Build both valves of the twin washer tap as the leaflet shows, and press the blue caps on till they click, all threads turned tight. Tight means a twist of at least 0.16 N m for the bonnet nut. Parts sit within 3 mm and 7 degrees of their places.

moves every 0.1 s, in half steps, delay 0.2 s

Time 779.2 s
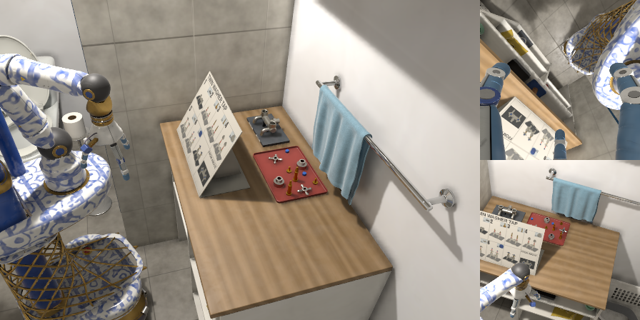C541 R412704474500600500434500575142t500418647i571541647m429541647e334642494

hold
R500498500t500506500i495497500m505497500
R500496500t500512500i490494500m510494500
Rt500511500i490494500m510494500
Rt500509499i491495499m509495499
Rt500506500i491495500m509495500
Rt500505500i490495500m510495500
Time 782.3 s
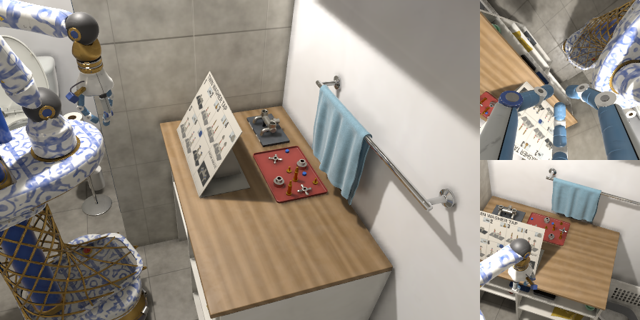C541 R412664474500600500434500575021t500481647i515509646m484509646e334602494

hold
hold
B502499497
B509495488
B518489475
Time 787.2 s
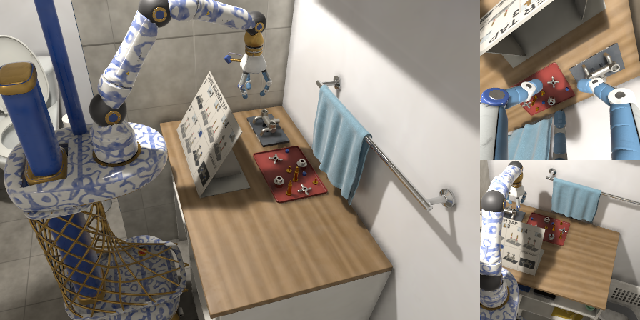C541 R519692564502600500568498573056t500464647i531518647m469518646e447613534

R561528594501522498500
R558542591503522497500
R553558580503522497500
R539580559503522497500
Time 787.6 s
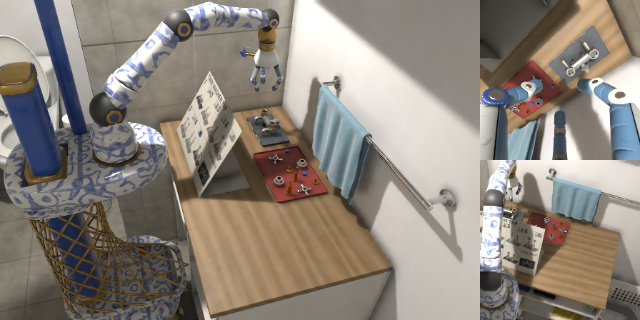C541 R532697584503600500579498561056t500464647i531518647m469518646e461630548

R524598539503522497500
R514602519503522495500
R506598507501522498500
R502586501501518498500
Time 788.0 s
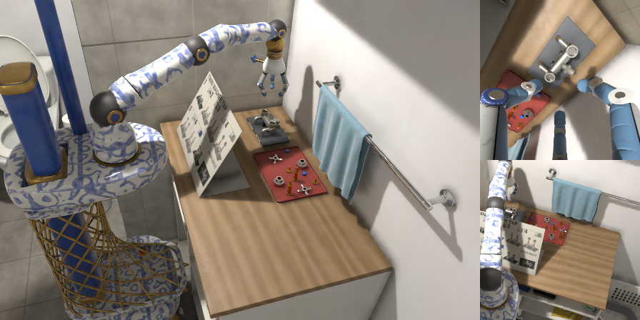C541 R542714600503600501590497544056t500464647i531518647m469518646e471654556

R502570499501512498500
R499550498
R500532500
R500514500
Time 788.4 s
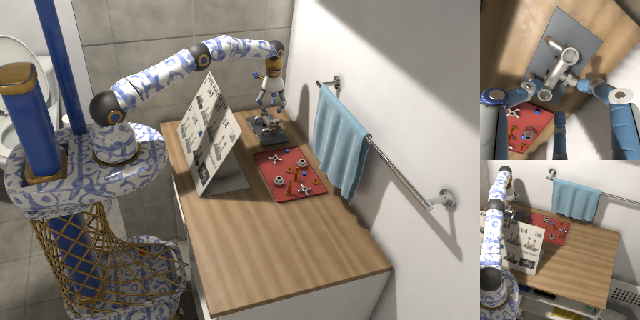C541 R543731601504600501594495533056t500464647i531518647m469518646e471659558

hold
hold
hold
hold
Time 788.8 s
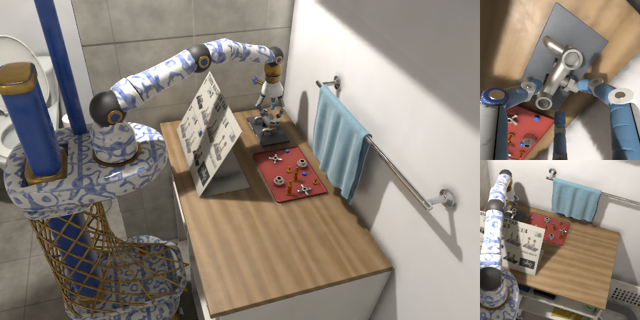C541 R543737600505600501595495532056t500464647i531518647m469518646e471660558

R502498499
hold
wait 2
R497514503500502500500
R496530507
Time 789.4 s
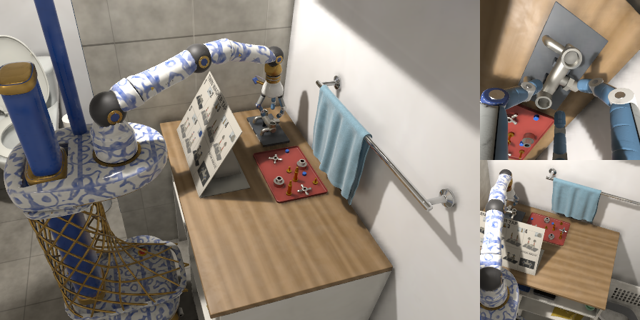C541 R543737600505600502595495532056t500464647i531518647m469518646e471660558

R497542505
R498546501
R499536498
R500522500
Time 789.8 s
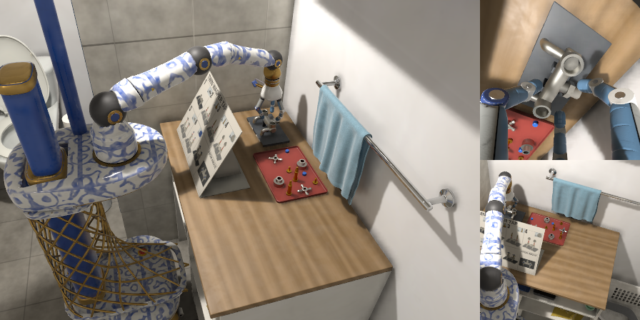C541 R542742601505600501595495531056t500464647i531518647m469518646e472663559

R500510500
hold
hold
hold
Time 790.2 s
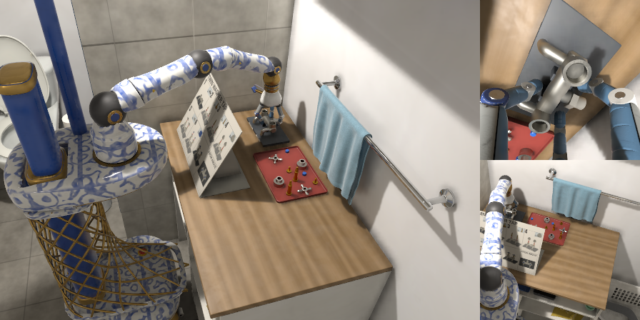C541 R542748601505600501595495531056t500464647i531518647m469518646e472666559

R500502500
R500504500
R500508500
R500508500
R500506500
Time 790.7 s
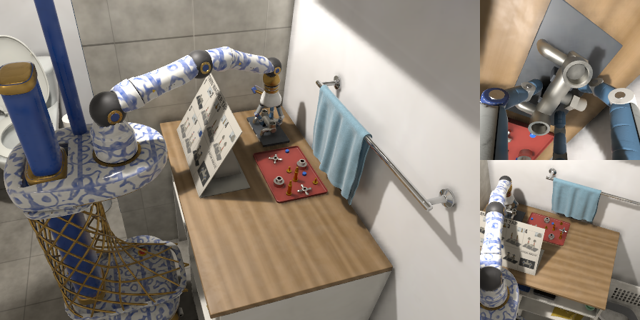C541 R542749601505600502595495531056t500464647i531518647m469518646e472666559

hold
R500500500
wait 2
Rt500506500i495497500m505498500
Rt500511500i490494500m509495500
Rt500504499i495497498m505497499
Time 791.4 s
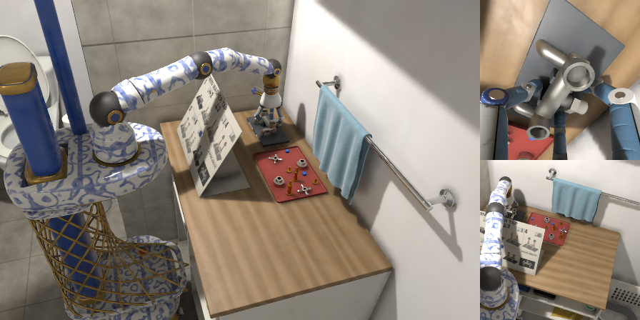C541 R542750601505600502595495531056t500464647i531518647m469518646e472667559

Rt500510496i485492494m514492495
Rt500518492i476486487m523486488
Rt500524489i472482484m528483484
Ri478483486m521483486
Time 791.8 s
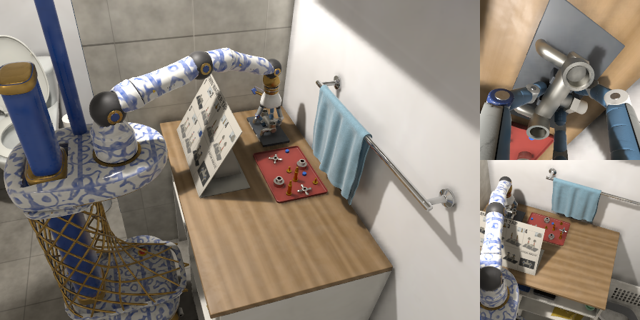C541 R542750601505600502595495531041t500471646i524515646m476515646e472667559

Rt500525489i477482486m522482486
hold
Ri477481486
Rm521481486
R496498499
R491498497t500525488i478480485
R484498494
R474498491i478478485m521479485
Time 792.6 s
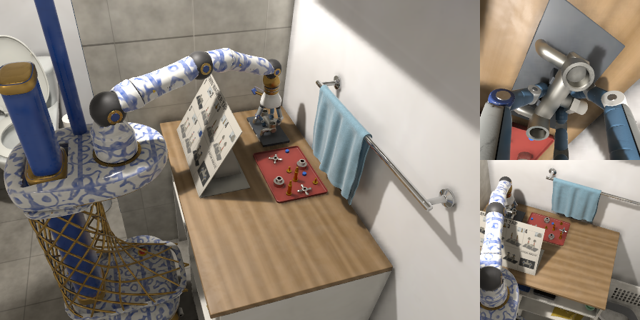C541 R542750602505600502595495531033t500473645i520514645m481514644e472667559

R462498486
R453498483499502502500t500520490i475480483m524480484
R449496482t500518491i475480484m523480485
R452496485i477480485m522480486
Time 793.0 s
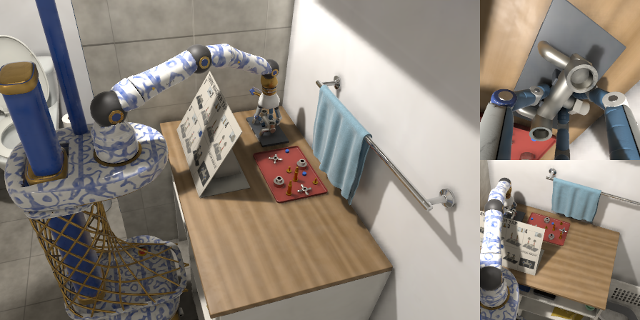C541 R540750601506600502595493531034t500477645i520517645m481517645e470660560

R461498489t500516492m522480486
R468498491i478479486m521480486
R475498493t500514493i479479487m520480487
Ri480480487m520481487
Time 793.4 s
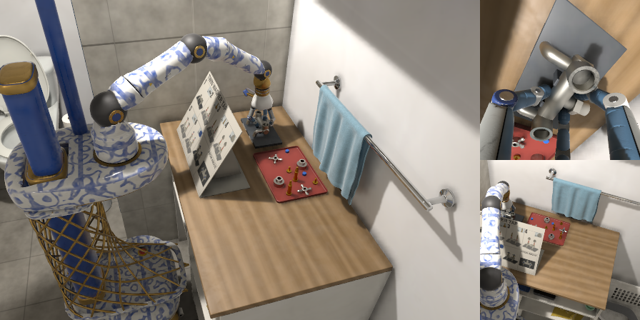C541 R533750598507600502595493530035t500478644i519519645m481519645e467651560

R484498496
hold
Rm520481488
R491498498t500507497i489490495m510490495
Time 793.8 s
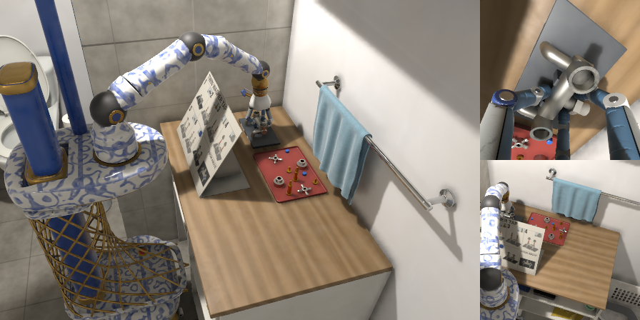C541 R531750598506600502595494530035t500478644i519519645m481519645e466650560

R496498499t500499500i499500500m501500500
R498498501i501500500m499500500
Rt500499500i501501500m499501500
R500500500t500498500i502500500m499500500
